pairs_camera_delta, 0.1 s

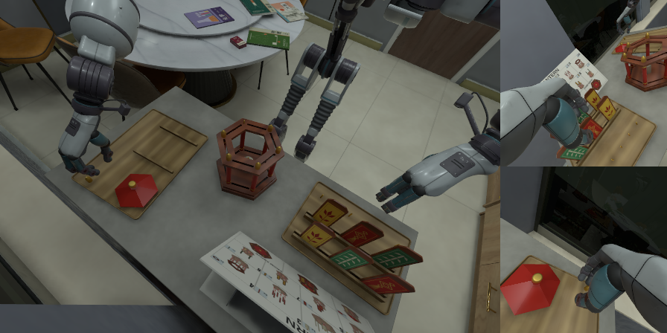R -455 -10 675, -9 52 85, -58 67 -47, 29, tips 22 33 153, 34 82 155, 9 83 155. L 343 68 527, -10 52 85, 86 -39 34, 40, tips 22 -28 153, 34 -88 155, 9 -88 154. Base. Camera 704, 9 -53 -85

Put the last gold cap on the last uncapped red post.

R: position x=-44 y=+19 z=+12 rotation rx=-0.6 ry=-0.5 rz=+0.3 grip=+1 thumb thumb_x=+0 thumb_y=+0 thumb_z=+0 index index_x=+0 index_y=+1 index_z=+0 middle middle_x=+0 middle_y=+0 middle_z=+0 | L: position x=+0 y=+0 z=+0 rotation rx=+0.0 ry=+0.0 rz=+0.0 grip=+1 thumb thumb_x=+0 thumb_y=+1 thumb_z=+0 index index_x=+0 index_y=+0 index_z=+0 middle middle_x=+0 middle_y=+0 middle_z=+1 | base forward=+0 left=+0 turn_left=+0.0
